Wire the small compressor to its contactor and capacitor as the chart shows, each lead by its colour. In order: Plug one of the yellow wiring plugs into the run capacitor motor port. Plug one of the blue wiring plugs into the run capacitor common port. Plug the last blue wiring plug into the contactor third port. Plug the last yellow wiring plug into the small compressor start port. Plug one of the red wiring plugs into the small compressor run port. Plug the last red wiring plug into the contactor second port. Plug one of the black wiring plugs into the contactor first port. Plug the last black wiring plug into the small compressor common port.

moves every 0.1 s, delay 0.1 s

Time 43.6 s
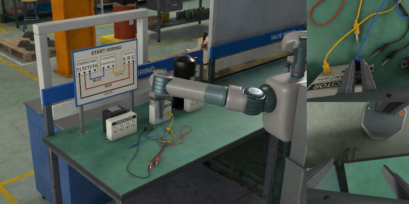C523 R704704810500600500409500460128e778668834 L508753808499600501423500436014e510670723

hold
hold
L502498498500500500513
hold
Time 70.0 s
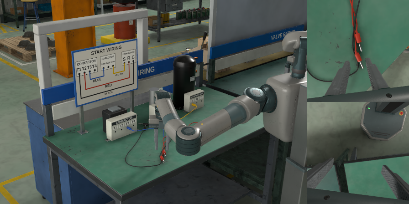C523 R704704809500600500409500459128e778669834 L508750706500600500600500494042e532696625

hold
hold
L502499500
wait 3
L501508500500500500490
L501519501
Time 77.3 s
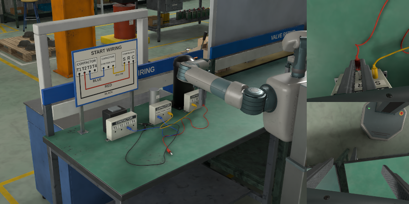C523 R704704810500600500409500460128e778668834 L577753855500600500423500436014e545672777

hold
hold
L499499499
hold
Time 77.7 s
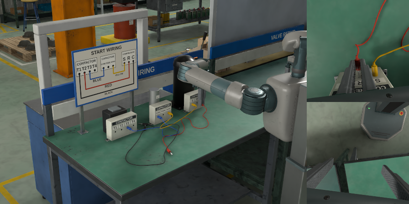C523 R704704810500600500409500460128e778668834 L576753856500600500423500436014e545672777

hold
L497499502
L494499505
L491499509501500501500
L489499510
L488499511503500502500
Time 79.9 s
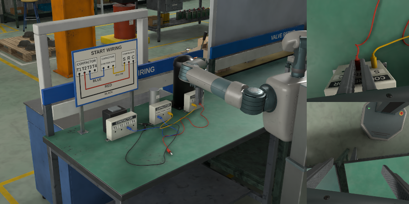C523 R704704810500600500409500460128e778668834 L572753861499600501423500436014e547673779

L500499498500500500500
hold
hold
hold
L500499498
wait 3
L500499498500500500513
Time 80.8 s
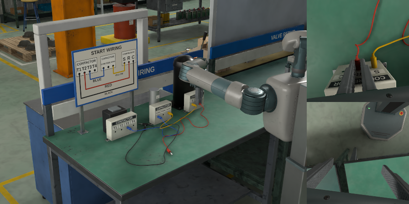C523 R704704810500600500409500460128e778668834 L572753861499600501423500436014e548673779

hold
hold
hold
L500497497
L501489490
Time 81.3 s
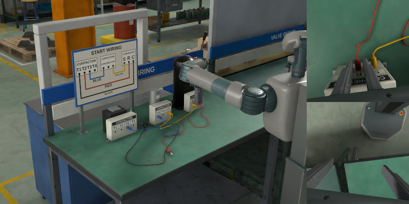C523 R704704810500600500409500459128e778668834 L572753860499600501423500436027e548673779

L500480480500501500500
L494476462500508499500
L487479446500516499515
L480486433499526499500e454489449
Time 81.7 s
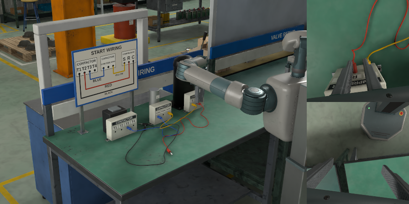C523 R704704810500600500409500459128e778668834 L572747853499600501420500440027e543670775

L477493428499535500500e455493445
L476497428499542500500e458497443
L478499430499546500500e462501443
L479498435499547500500
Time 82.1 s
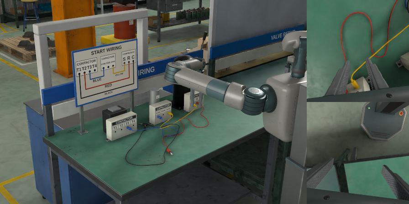C523 R704704810500600500409500460128e778669834 L564745830499600502403500476042e527666756

L480498439499548500500
L481499443499548500500
L482500445498548500500
L483500447499548500500e483504453
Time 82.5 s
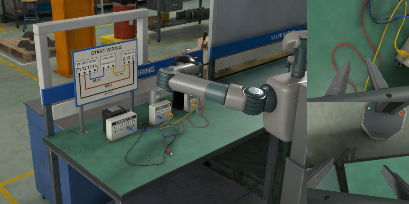C523 R704704810500600500409500460128e778668834 L556745807500600501408499539042e514668733

L483499448499548500500
L483498449499548500500
L484499449499548500500
L484499450499548500500
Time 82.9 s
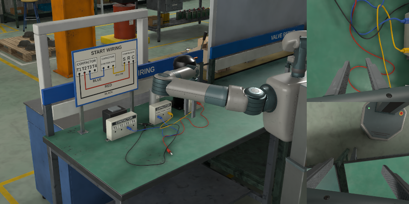C523 R704704810500600500409500459128e778668834 L551744792500600501437500578042e510669720

L484499450500548500500
L484498450500548500500e496505449
L484498449500548500500
L484498448499548500500
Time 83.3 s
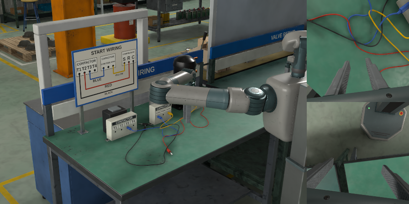C523 R704704810500600500409500460128e778668834 L545744776501600501489499599042e506672701

L483499447499548501500
L482499444499548501500
L481499442500548500500
L480499437500548500500
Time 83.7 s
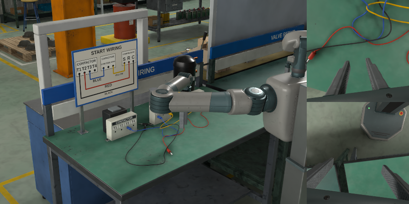C523 R704704810500600500409500459128e778668834 L538744758500600500544500590042e507675681

L478499433500547500500
L476499430500543500500
L474501432499537500500e533523428
L470507444499528500500e529520443
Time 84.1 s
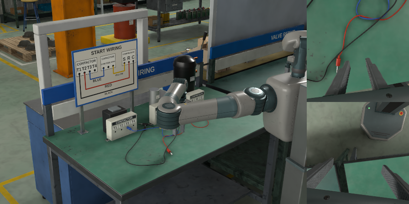C523 R704704809500600500409500459128e778669834 L529744732501600501586499551042e516683648

L468513462499519500500
L472516483499510501500
L478513498
L488508504
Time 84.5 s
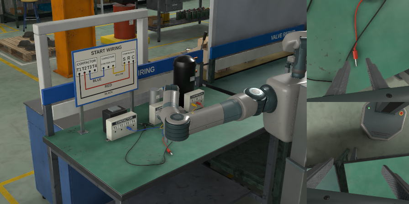C523 R704704809500600500409500460128e778669834 L519749723501600500594500535042e521686639

hold
hold
hold
hold
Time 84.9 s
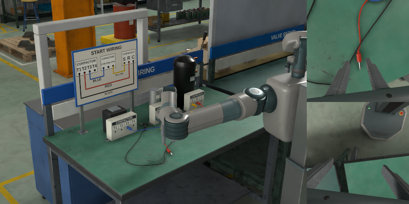C523 R704704809500600500409500459128e778669834 L517750724500600500594500535042e521686640

hold
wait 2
L503499500
hold
hold
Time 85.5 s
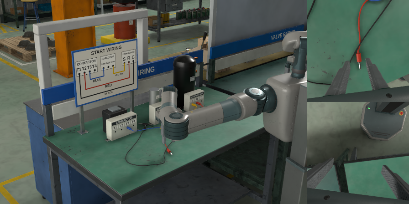C523 R704704809500600500409500460128e778669834 L518750724500600500594500535042e521686640

hold
L501500500500501500478
L501509500500502500500
L501519501500504500500
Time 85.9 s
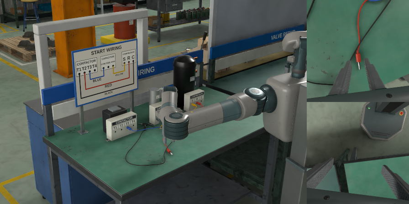C523 R704704809500600500409500460128e778669834 L518750725500600500594500535021e521686640

L501527501500505500500
L501530501
L501527500
L501521500501501500500
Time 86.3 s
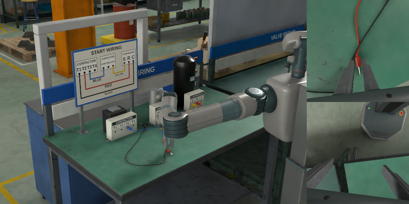C523 R704704809500600500409500460128e778669834 L518759725500600499595500531020e520686641

L501512499
hold
L501500499500500500500
hold
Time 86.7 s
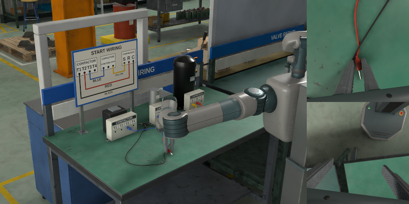C523 R704704809500600500409500460128e778669834 L518764725500600500595500530020e520685641

L501499500500500500480
hold
hold
hold
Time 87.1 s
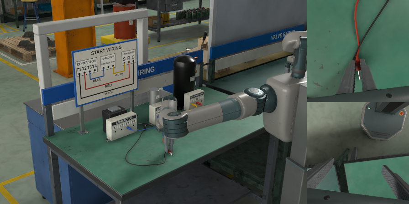C523 R704704809500600500409500460128e778669834 L518764725500600500595500530014e520685641

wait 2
L503491492e505505493
L505481483
L505466473500497500500
L503456468500493500500
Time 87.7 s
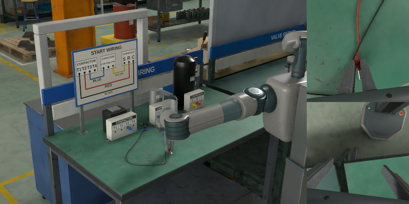C523 R704704810500600500409500459128e778669834 L519759721500600500595500531014e523687636

L495452473499481500500
L488456484499468500500e505504493
L481465496499459500500e496502505
L478474505499456500500
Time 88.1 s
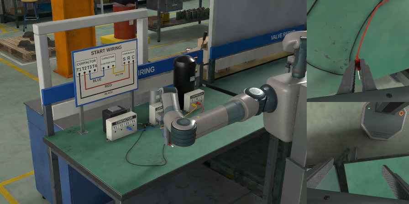C523 R704704809500600500409500460128e778669834 L516745714500600500585500553014e527688630

L476483509499455500500
L477489511500455500500
L478493512500455500500
L479495513500456501500
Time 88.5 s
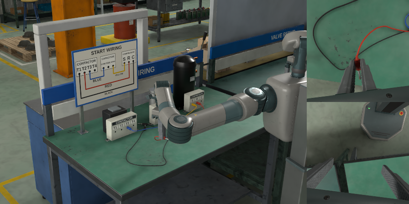C523 R704704810500600500409500459128e778669834 L508740717501600500547500588014e524687635

L480498513500456501500e490498516
L481499513500455501500
L482500513500455500500
L482500513500455500500
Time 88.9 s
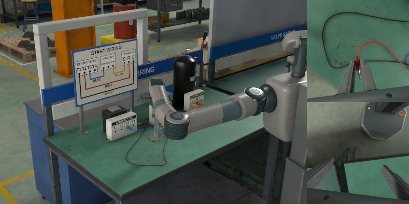C523 R704704810500600500409500459128e778669834 L501739722501600500496500600014e521686640

L483501513500455500500
L483502513500455501500
L483502513500455501500
L482502513500455501500
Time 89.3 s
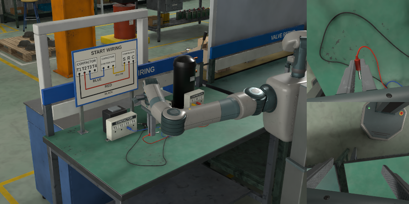C523 R704704809500600500409500460128e778669834 L495740727501600500446500584014e518684645

L482501514500455501500
L482501514500455501500
L482501514500456500500
L481502514500456500500
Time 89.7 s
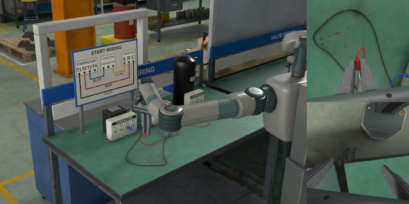C523 R704704809500600500409500460128e778669834 L488741732500600500411500545014e515682650

L480503515500455500500
L480503516500455501500
L479504517500455501500
L477506519500455501500
